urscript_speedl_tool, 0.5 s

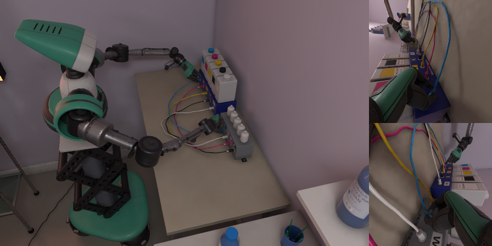R 185 1086 1055, 65 74 17, -26 1 97, 1, tips 17 36 124, 16 59 126, 7 45 63, -10 43 56, -22 42 51. L 73 1088 1505, 70 70 14, -19 0 98, 2, tips 15 -35 124, 16 -58 126, 7 -45 62, -10 -43 55, -22 -42 51. Base. Camera 1138, 0 70 71, 100 1 0

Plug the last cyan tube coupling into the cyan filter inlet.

speedl(in_tool([-0.010, 0.000, -0.023, 0.00, 0.00, 0.00]), a=5) # right
rq_move(238) # right
set_thumb([-0.004, -0.042, 0.011]) # right
set_index([-0.010, 0.046, 0.013]) # right
set_middle([0.000, 0.000, 0.000]) # right
set_ring([0.000, 0.000, 0.000]) # right
set_little([0.000, 0.000, 0.000]) # right
speedl(in_tool([-0.009, 0.001, -0.022, 0.00, 0.00, 0.00]), a=5) # left
rq_move(235) # left
set_thumb([-0.004, 0.041, 0.012]) # left
set_index([0.001, -0.044, 0.015]) # left
set_middle([0.000, 0.000, 0.000]) # left
set_ring([0.000, 0.000, 0.000]) # left
set_little([0.000, 0.000, 0.000]) # left
set_base([-0.001, 0.000, 0.000])
